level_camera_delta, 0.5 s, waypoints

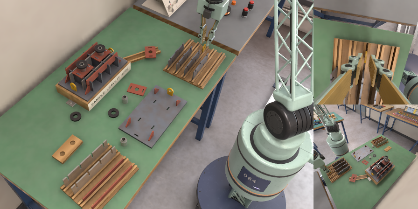R 278 1091 1231, 0 100 0, 85 0 -53, 19. Base. Camera 2001, 3 80 60, 100 -3 0

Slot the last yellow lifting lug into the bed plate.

R500539499500500500500 B500500500
